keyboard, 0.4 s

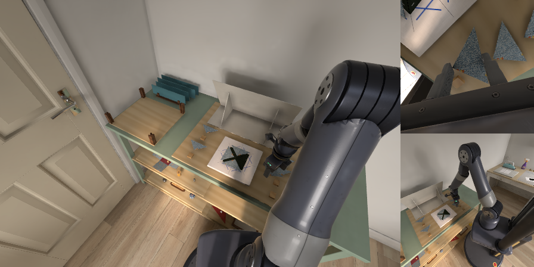R 304 676 380, 0 100 -1, 80 1 60, 49. Base. Head 5 49. Camera 752, 0 75 66, 100 0 0

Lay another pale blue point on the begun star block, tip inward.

> a52 f2 w45 e36 x3
